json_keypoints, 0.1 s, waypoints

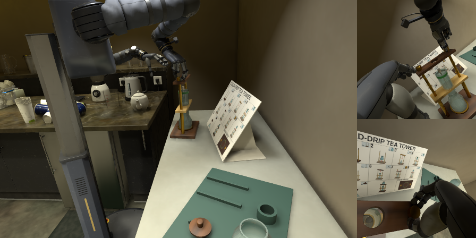R 432 -15 1182, 1 0 -100, 41 -91 0, 27, tips 15 25 124, 24 68 125, 5 66 125, -10 43 55, -22 42 50. L 406 256 1190, 20 -52 -83, -53 65 -54, 96, tips 15 12 123, 21 -106 124, 4 -106 125, -13 -107 122, -28 -104 102. Camera 27 -992 1383, 34 86 -37, 92 -39 -7
{"right": {"points": [431.2, -16.0, 1302.1, 422.3, 5.8, 1182.1, 441.5, -36.7, 1182.0], "thumb": [14.6, 25.4, 124.0], "index": [24.1, 68.2, 125.2], "middle": [5.2, 65.8, 124.8], "ring": [-9.9, 42.9, 55.4], "little": [-22.1, 41.5, 50.5]}, "left": {"points": [381.2, 319.2, 1289.8, 374.6, 294.0, 1159.1, 436.5, 218.7, 1221.9], "thumb": [15.1, 12.0, 123.1], "index": [21.1, -105.7, 124.2], "middle": [4.0, -106.2, 125.3], "ring": [-12.5, -106.9, 121.5], "little": [-28.1, -104.4, 102.2]}}

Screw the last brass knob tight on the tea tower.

{"right": {"points": [430.8, -15.9, 1301.6, 420.9, 7.2, 1181.6, 441.4, -38.2, 1181.5], "thumb": [14.8, 24.6, 124.0], "index": [24.1, 69.0, 125.5], "middle": [5.2, 68.8, 124.8], "ring": [-9.9, 40.9, 61.3], "little": [-21.1, 39.5, 55.5]}, "left": {"points": [380.9, 318.7, 1290.5, 374.3, 293.6, 1159.8, 436.2, 218.2, 1222.6]}}
